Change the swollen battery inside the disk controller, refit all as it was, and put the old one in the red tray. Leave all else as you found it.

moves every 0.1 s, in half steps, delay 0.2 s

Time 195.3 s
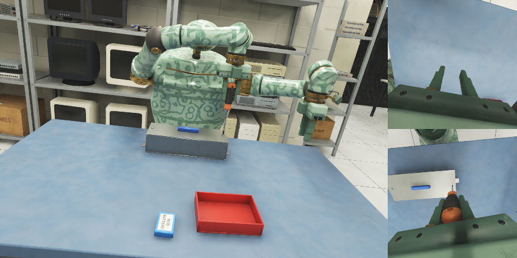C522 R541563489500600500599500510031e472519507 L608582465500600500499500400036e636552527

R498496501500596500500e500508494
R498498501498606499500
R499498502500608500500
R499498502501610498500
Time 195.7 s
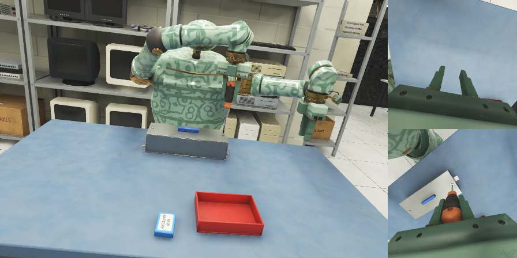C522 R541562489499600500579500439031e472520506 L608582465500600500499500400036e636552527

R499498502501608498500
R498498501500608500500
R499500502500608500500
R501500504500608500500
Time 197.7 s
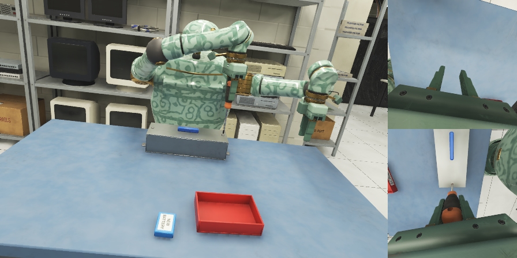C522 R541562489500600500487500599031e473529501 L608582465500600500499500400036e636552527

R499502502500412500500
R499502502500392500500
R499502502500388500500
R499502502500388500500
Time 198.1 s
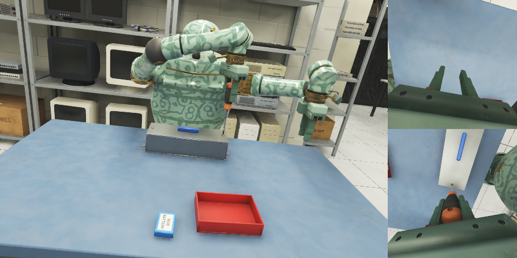C522 R541563489500600500438500579031e473528502 L608582465500600500499500400036e636552527

R499502502500390500500
R499502502500388500500
R499502502500388500500
R499502502500388500500e498498501
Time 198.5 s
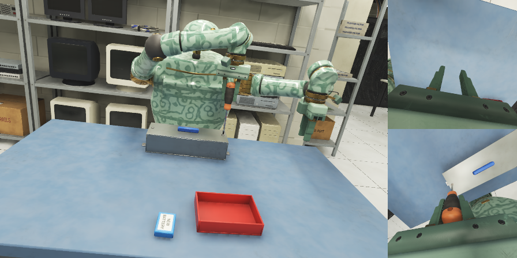C522 R541563489500600500400500507031e472525503 L608582465500600500499500400036e636552527

R499502502500388500500
R499502502500388500500
R499502502500388500500
R499502502500388500500
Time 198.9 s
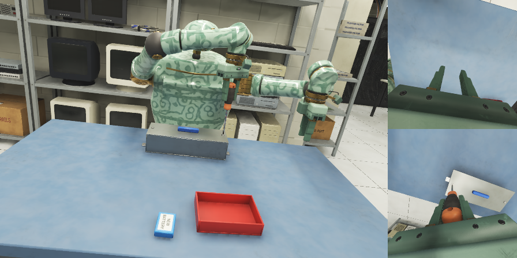C522 R541563489500600500428500431031e472523504 L608582465500600500499500400036e636552527

R499502502500388500500
R499502502500388500500
R500502500500388500500
R500502500500390500500
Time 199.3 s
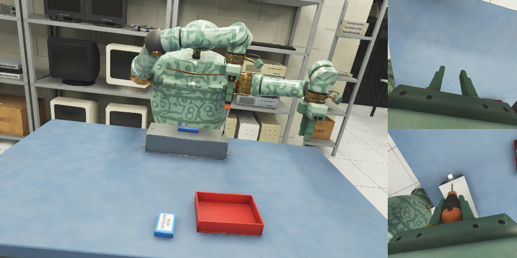C522 R541563489500600500514500401031e471521505 L608582465500600500499500400036e636552527

R500502500500388500500
R502502501499388502500
R502502501499388502500e502502501
R499502502500388500500
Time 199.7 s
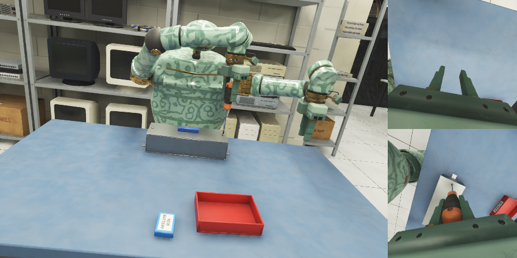C522 R541563489500600500576500435031e472520506 L608582465500600500499500400036e636552527

R499502502500390500500
R499502502500390500500
R502502501499396502500
R502502501501434502500
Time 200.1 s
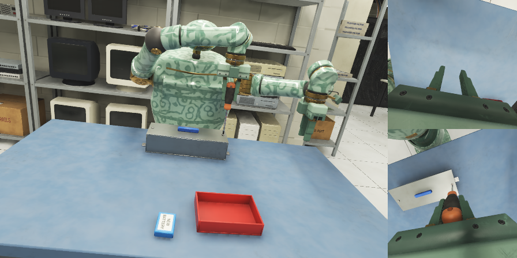C522 R541563489500600499599500513031e471519506 L608582465500600500499500400036e636552527

R499502502500476500500
hold
hold
R500494500502514501500
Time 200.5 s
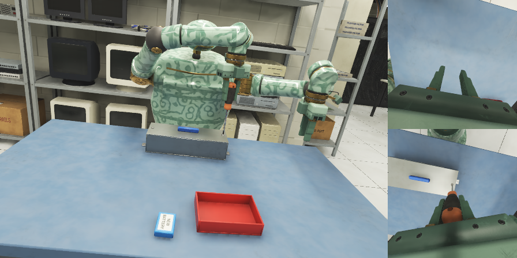C522 R541563489500600499591500540031e471519507 L608582465500600500499500400036e636552527

R500488500502536501500
R499490502500568500500
R498496501500594500500
R498498501500606500500
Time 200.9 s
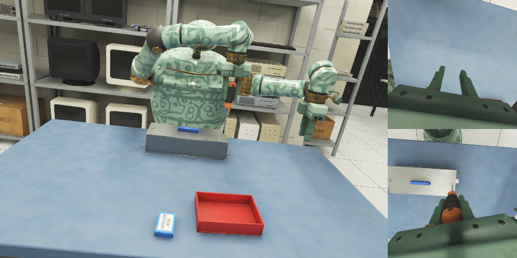C522 R541562489500600500599500512031e472518507 L608582465500600500499500400036e636552527

R498498501500610500500e498510493
R499498502501610498500
R499498502501608498500
R498498501500608500500
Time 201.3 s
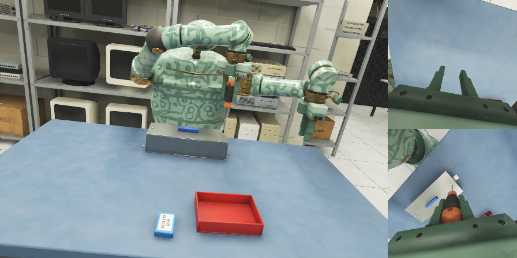C522 R541562489500600500569500428031e472520506 L608582465500600500499500400036e636552527

R499498504500608500500
R499500504500610500500
R499500502500610500500
R499498502501610498500
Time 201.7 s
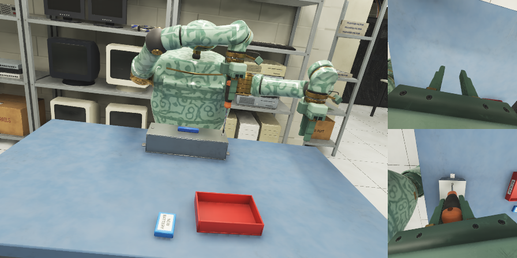C522 R541562489500600500504500400031e472520506 L608582465500600500499500400036e636552527

R499498502501610498500
R499498502500608500500
R501498502502610501500e504512495
R501500502502610501500
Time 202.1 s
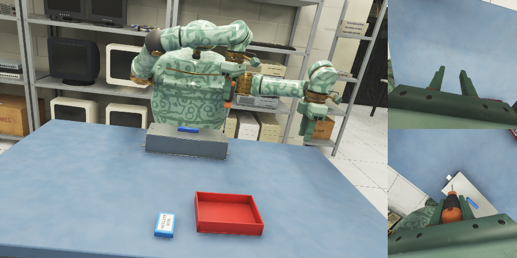C522 R541562489500600500429500430031e472521505 L608582465500600500499500400036e636552527

R499500502500608500500
R501498502500608500500
R501498502500610500500
R502498501500610500500
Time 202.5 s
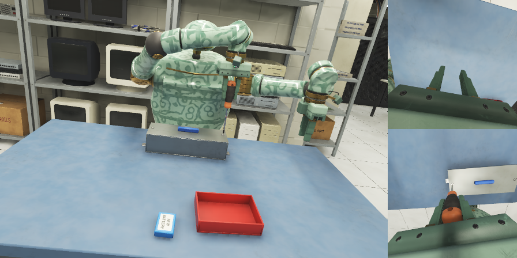C522 R541562489500600500401500517031e472524504 L608582465500600500499500400036e636552527

R500498500500608500500e504516493
R499500502500610500500
R499502502501602498500
R500506500501562498500
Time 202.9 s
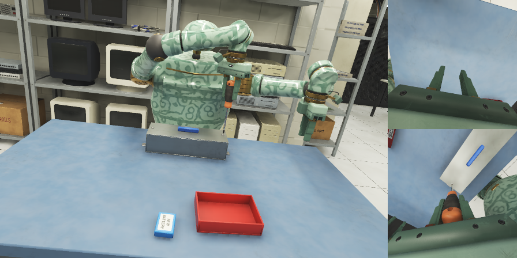C522 R541562489500600500446500584031e473526503 L608582465500600500499500400036e636552527

R499510502502514501500
R499508502500458500500
R499502502500412500500
R499502502500392500500
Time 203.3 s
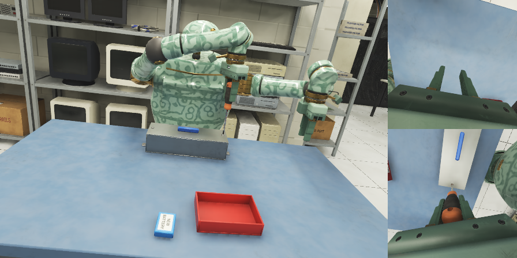C522 R541563489500600500449500586031e473528502 L608582465500600500499500400036e636552527

R499502502500390500500
R499502502500390500500
R499502502500390500500
R499502502500390500500
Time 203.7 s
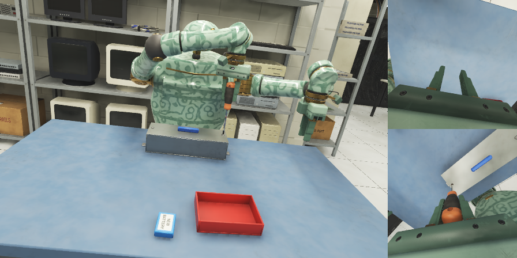C522 R541563489500600500402500521031e472525503 L608582465500600500499500400036e636552527

R499502502500390500500
R499502502500390500500
R499502502500390500500
R499502502500390500500e496500499
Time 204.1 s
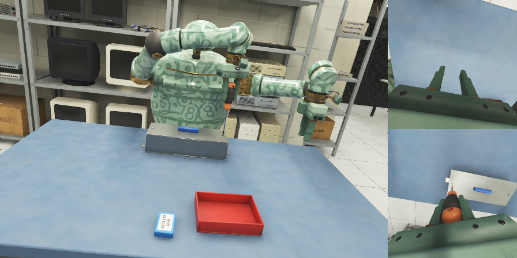C522 R541563489500600500425500434031e472522504 L608582465500600500499500400036e636552527

R499502502500388500500
R498502499500388500500
R500502500500390500500 L500500500
R500502500502392501500
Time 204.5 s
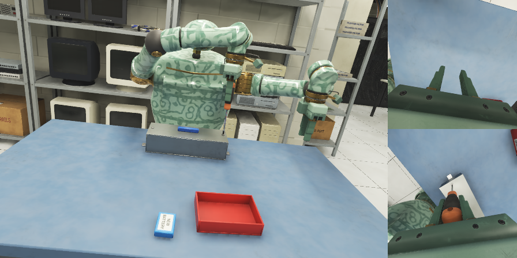C522 R541563489500600499490499401031e471521505 L608582465500600500499500400036e636552527

R500502500499390502500
R499502502500390500500
R499502502500390500500
R500502500499390502500
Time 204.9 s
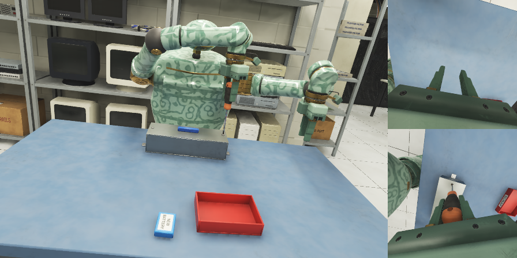C522 R541563489500600499566500425031e471520506 L608582465500600500499500400036e636552527

R502502501499390502500
R502502501499390502500e502506499
R499502502500398500500
R500502500500436500500
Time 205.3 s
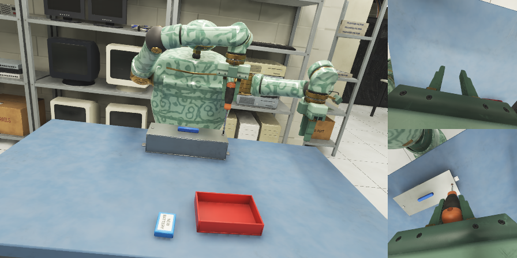C522 R541563489500600499600500509031e472519506 L608582465500600500499500400036e636552527

hold
R499502502500496500500
hold
hold
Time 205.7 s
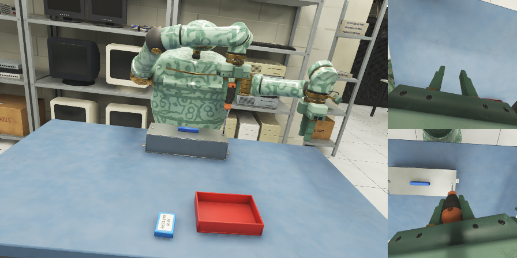C522 R541563489500600499596500527031e472519506 L608582465500600500499500400036e636552527

R500494500502516501500
R500490500502538501500
R499490502500568500500
R498494501500594500500
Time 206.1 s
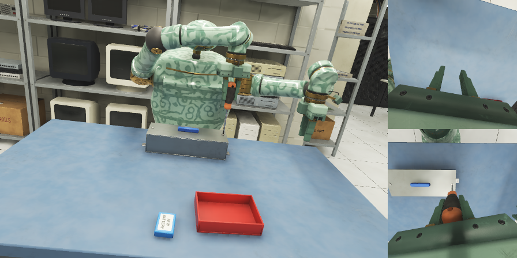C522 R541562489500600500600500507031e472519507 L608583465500600500499500400036e636552527

R498498501500606500500
R498498501500608500500
R499498502501610498500
R499498504501610498500
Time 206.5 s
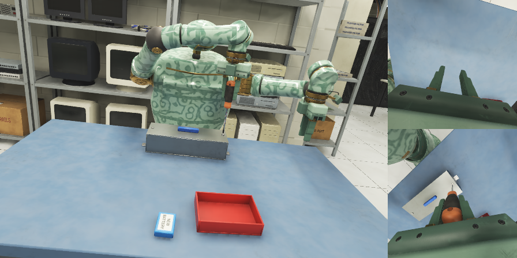C522 R541561489500600500574500433031e472519507 L608582465500600500499500400036e636552527

R497500503500608500500
R499500502500608500500
R499498502500610500500e500510494
R499498504500610500500
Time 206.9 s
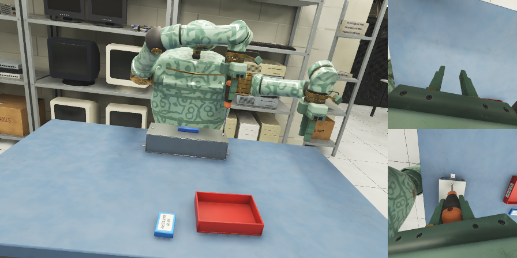C522 R541562489500600500500500400031e472520506 L608582465500600500499500400036e636552527

R499498504500608500500
R501498502501610498500
R501498502501610498500
R499500502502610501500
